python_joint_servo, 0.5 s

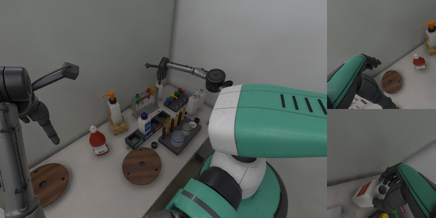R joints 111 30 -114 44 77 -66 65, 733 -375 170, 0 0 -100, 70 -71 0, 43, tips 15 18 124, 21 75 125, 4 76 125, -13 77 122, -28 78 109. L joints 108 58 -40 91 75 -114 23, 482 352 472, 0 -1 -100, -100 0 0, 96, tips 15 12 123, 21 -106 124, 4 -106 125, -13 -107 122, -28 -104 102. Torso joints 208. Base. Camera 97 348 800, 45 -57 -69, -74 -67 7
right.servo_j([1.943, 0.527, -1.998, 0.770, 1.344, -1.148, 1.133])
right.gripper.move(0.043)
right.move_thumb(0.015, 0.018, 0.124)
right.move_index(0.021, 0.075, 0.125)
right.move_middle(0.004, 0.076, 0.125)
right.move_ring(-0.013, 0.077, 0.122)
right.move_little(-0.028, 0.078, 0.109)
left.servo_j([1.890, 1.019, -0.706, 1.587, 1.309, -1.992, 0.407])
left.gripper.move(0.096)
left.move_thumb(0.015, 0.012, 0.123)
left.move_index(0.021, -0.106, 0.124)
left.move_middle(0.004, -0.106, 0.125)
left.move_ring(-0.013, -0.107, 0.122)
left.move_little(-0.028, -0.104, 0.102)
torso.move(0.208)
base.move(0.000, 0.000, 0.000)

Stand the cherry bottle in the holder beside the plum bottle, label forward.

right.gripper.move(0.034)
right.move_thumb(0.015, 0.022, 0.124)
right.move_index(0.021, 0.071, 0.125)
right.move_middle(0.004, 0.072, 0.125)
right.move_ring(-0.013, 0.071, 0.122)
right.move_little(-0.028, 0.072, 0.109)
